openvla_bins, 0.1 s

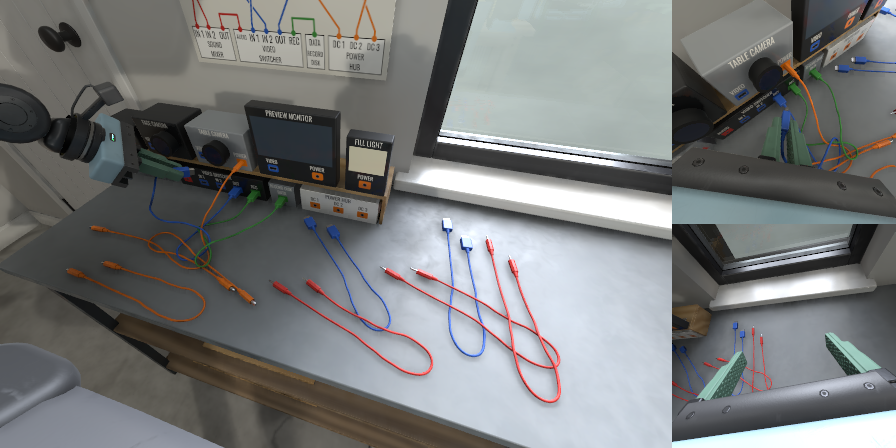R 432 7 230, 10 0 100, 99 11 -10, 110. L -310 -101 518, 53 19 83, 42 79 -45, 10. Base. Head 17 46. Camera 433, 0 -70 -72

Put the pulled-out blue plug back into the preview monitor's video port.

128 128 128 128 128 128 255 132 124 122 141 123 128 0 128 128 128 128 128
